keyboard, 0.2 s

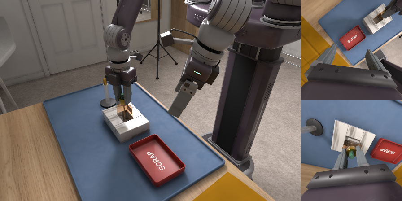R -103 443 647, 0 100 0, 88 0 -48, 29. L 66 309 448, -36 93 7, 25 2 97, 90. Base. Camera 1323, -1 57 82, 100 1 0

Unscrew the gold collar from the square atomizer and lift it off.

R> e18 z11
